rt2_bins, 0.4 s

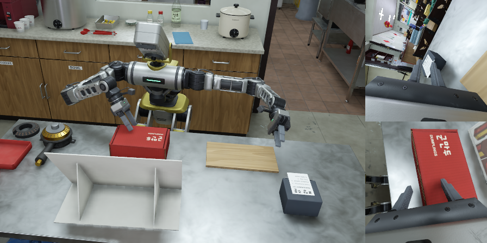R 453 -6 885, 21 56 -80, 95 10 31, 72. L 526 619 958, 96 7 -26, -23 -24 -94, 23. Base. Camera 1643 428 1706, -83 -14 -53, -19 98 3

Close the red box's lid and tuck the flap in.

0 128 128 123 128 128 128 89 132 173 127 164 123 113 203 128 128 128
